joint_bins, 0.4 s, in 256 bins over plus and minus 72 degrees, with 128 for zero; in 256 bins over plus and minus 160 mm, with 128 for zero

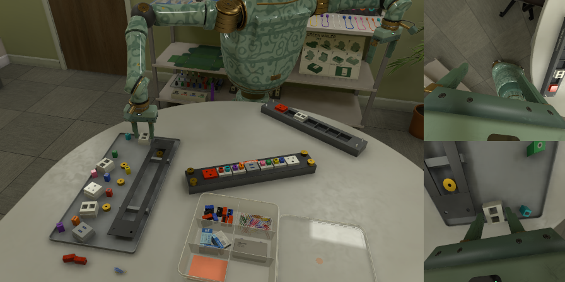R joints 83 112 -106 92 -101 67 -8, 215 -662 38, -1 0 -100, -55 -84 0, 47. L joints 106 65 -83 120 139 -122 98, 434 293 234, 0 0 -100, 0 -100 0, 110. Torso joints 253. Base. Camera 1196 -938 763, -69 40 -61, 50 87 1

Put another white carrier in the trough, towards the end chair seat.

128 128 128 128 128 128 128 60 128 128 128 128 128 128 128 255 128 128 128 128
